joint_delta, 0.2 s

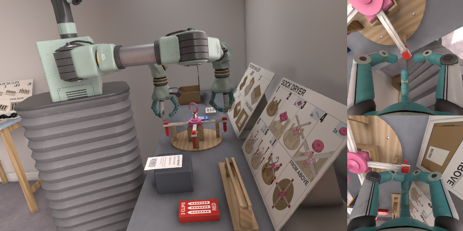R joints 91 28 -101 80 -116 96 -113, 575 -167 121, 0 0 -100, 72 -70 0, 0, tips 0 -9 132, 6 4 133, -6 4 132. L joints 87 3 -97 113 -128 102 -35, 343 -66 113, 0 0 -100, -40 -92 0, 36, tips 0 27 133, 22 -13 132, -22 -14 132. Torso joints 379. Base. Camera 138 -1005 431, 24 92 -31, 95 -29 -12

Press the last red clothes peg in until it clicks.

Rt500501499i497500498m503500498 L500499497498502497490503t500500500i503499500m498500500 B500500500
